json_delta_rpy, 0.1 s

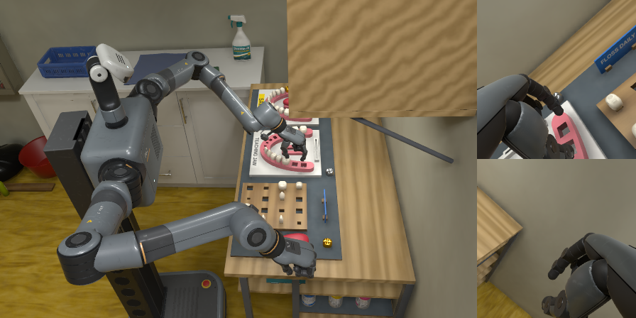R 539 -428 331, 0 -1 -100, 100 -1 0, 13, tips 17 26 123, 25 66 125, 6 44 75, -13 40 67. L 599 210 111, 1 0 -100, -98 19 -1, 26, tips 16 -17 124, 26 -75 125, 6 -44 74, -13 -40 67. Camera 473 -1008 1270, -6 73 -69, 100 -1 -9

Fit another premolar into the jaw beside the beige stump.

{"right": {"position": {"x": 0.0, "y": -0.3, "z": 0.0}, "grip": 0.14}, "left": {"position": {"x": 0.8, "y": -22.5, "z": -3.4}, "rotation": {"roll": 0.0, "pitch": 0.1, "yaw": 4.7}, "grip": 0.28}}
